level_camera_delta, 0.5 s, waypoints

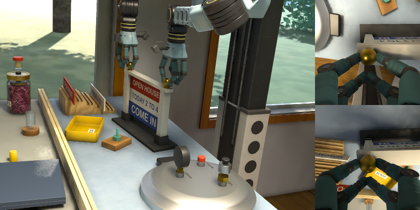R -98 315 1491, 0 100 0, 50 0 -87, 19, tips 18 -17 130, 19 18 131, -19 3 130, -19 -6 130. L 77 313 1280, 0 100 0, -51 0 86, 19, tips 21 19 130, 19 -17 131, -19 -4 130, -19 5 130. Base. Camera 556, 2 30 95, 100 -8 0

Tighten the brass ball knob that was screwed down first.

R500499500500501500507t500495500i500505500m500505500r500495500 L500500500500502500507t500505500i500496500m500495500r500505500 B500500500
